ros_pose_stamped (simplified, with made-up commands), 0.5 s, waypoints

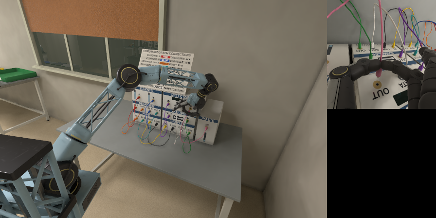R 661 -515 250, 23 38 -90, 11 90 41, 0, tips 0 -13 158, 30 94 176, 0 7 160, -30 94 176. Base. Camera -340 -492 774, 88 13 -45, 16 -99 4
pose: {position: {x: 0.6613, y: -0.5154, z: 0.2502}, orientation: {x: 0.078, y: 0.971, z: 0.204, w: 0.100}}
gripper: {position: 0.0000}
thumb: {thumb_x: 0.0000, thumb_y: -0.0130, thumb_z: 0.1584}
index: {index_x: 0.0303, index_y: 0.0942, index_z: 0.1764}
middle: {middle_x: 0.0000, middle_y: 0.0070, middle_z: 0.1602}
ring: {ring_x: -0.0303, ring_y: 0.0944, ring_z: 0.1761}
base: {forward: 0.0000, left: 0.0000, turn_left: 0.000}

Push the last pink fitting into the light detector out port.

pose: {position: {x: 0.6774, y: -0.5195, z: 0.2536}, orientation: {x: 0.078, y: 0.971, z: 0.202, w: 0.105}}
thumb: {thumb_x: 0.0000, thumb_y: 0.0037, thumb_z: 0.1471}
index: {index_x: 0.0303, index_y: 0.0947, index_z: 0.1763}
middle: {middle_x: 0.0000, middle_y: -0.0175, middle_z: 0.1425}
ring: {ring_x: -0.0303, ring_y: 0.0952, ring_z: 0.1762}
